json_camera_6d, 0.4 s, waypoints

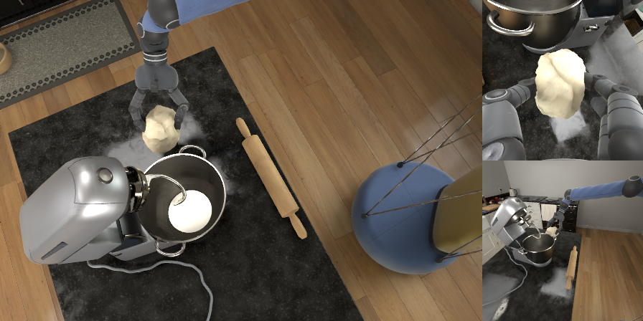R -230 -107 1142, -6 83 56, -100 -2 -7, 66, tips 0 -49 176, 15 40 178, -15 40 178. Camera 1186, -4 -34 -94
{"arm": {"position": [-0.230, -0.107, 1.142], "rotation": [0.042, 0.561, -0.827, -0.997, -0.024, -0.067], "gripper": 0.066, "thumb": [0.000, -0.049, 0.176], "index": [0.015, 0.040, 0.178], "middle": [-0.015, 0.040, 0.178]}}

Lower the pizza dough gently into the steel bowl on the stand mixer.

{"arm": {"position": [-0.255, -0.085, 1.053], "rotation": [0.189, 0.472, -0.861, -0.978, 0.011, -0.209], "gripper": 0.049, "thumb": [0.000, -0.041, 0.175], "index": [0.015, 0.032, 0.177], "middle": [-0.015, 0.032, 0.177]}}
